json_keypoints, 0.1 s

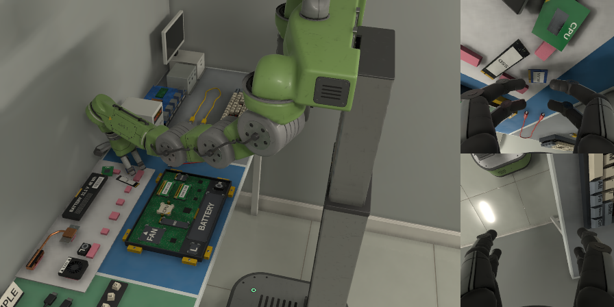R 139 -613 81, 0 0 -100, 96 -27 0, 126, tips 18 -74 147, 18 74 147, -18 74 147, -18 -74 147. L 558 -86 20, -25 -20 -95, 62 -78 0, 34, tips 18 25 131, 18 -25 130, -18 -25 131, -18 25 131. Base. Camera -48 1121 1109, 18 -77 -62, -97 -25 2
{"right": {"points": [139.0, -613.6, 200.6, 68.3, -593.9, 80.8, 209.1, -632.7, 80.3], "thumb": [18.4, -73.9, 146.7], "index": [18.4, 73.7, 146.7], "middle": [-18.4, 73.7, 146.7], "ring": [-18.4, -73.7, 146.7]}, "left": {"points": [588.2, -62.6, 134.2, 574.6, -107.2, 20.4, 541.1, -65.3, 20.6], "thumb": [18.4, 24.9, 131.1], "index": [18.4, -24.7, 130.2], "middle": [-18.4, -24.7, 130.7], "ring": [-18.4, 24.7, 130.8]}, "base": [0.0, 0.0, 0.000]}

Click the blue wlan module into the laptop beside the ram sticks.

{"right": {"points": [139.2, -613.8, 200.5, 68.4, -594.0, 80.7, 209.2, -632.8, 80.2], "ring": [-18.4, -73.6, 146.7]}, "left": {"points": [588.3, -61.9, 123.3, 575.5, -106.5, 9.4, 541.6, -64.4, 9.5], "thumb": [18.4, 25.1, 131.6], "index": [18.4, -24.9, 130.2], "middle": [-18.4, -24.8, 130.6], "ring": [-18.4, 24.8, 130.8]}}
